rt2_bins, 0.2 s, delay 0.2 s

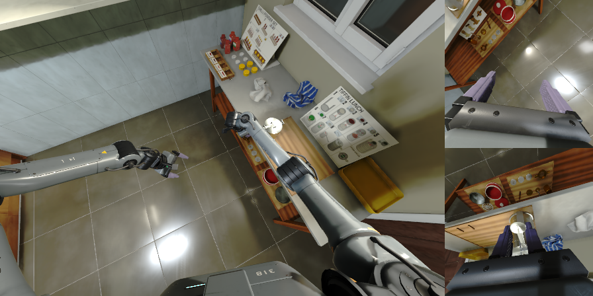R 603 -218 175, 9 -48 -87, 98 18 0, 29. L 443 170 228, 4 -40 -91, -77 57 -28, 94. Base. Camera 216 -9 952, 37 -6 -93, -15 -99 0

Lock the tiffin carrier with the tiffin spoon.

0 131 108 128 128 128 128 254 128 128 128 128 128 128 0 128 128 128
